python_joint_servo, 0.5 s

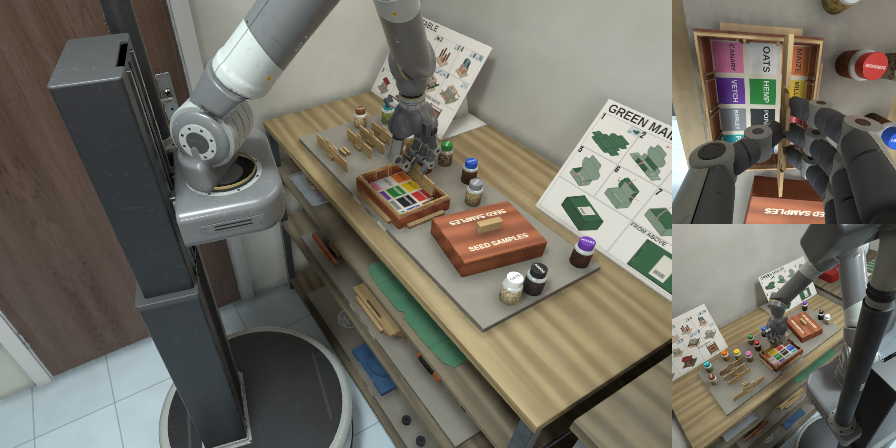R joints 29 36 50 123 -58 41 31, 517 121 966, 10 6 -99, 97 22 11, 0, tips 0 -12 175, 30 11 178, 0 10 178, -30 10 178. Torso joints 836. Base. Camera 81 -791 1633, 19 73 -65, 96 -27 -3
arm.servo_j([0.508, 0.632, 0.877, 2.144, -1.014, 0.708, 0.536])
arm.gripper.move(0.000)
arm.move_thumb(0.000, -0.012, 0.175)
arm.move_index(0.030, 0.011, 0.178)
arm.move_middle(0.000, 0.010, 0.178)
arm.move_ring(-0.030, 0.010, 0.178)
torso.move(0.836)
base.move(0.000, 0.000, 0.000)

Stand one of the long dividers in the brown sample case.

arm.servo_j([0.480, 0.645, 0.845, 2.145, -1.039, 0.685, 0.569])
arm.move_thumb(0.000, -0.002, 0.171)
arm.move_index(0.030, 0.006, 0.175)
arm.move_middle(0.000, 0.006, 0.176)
arm.move_ring(-0.030, 0.005, 0.176)
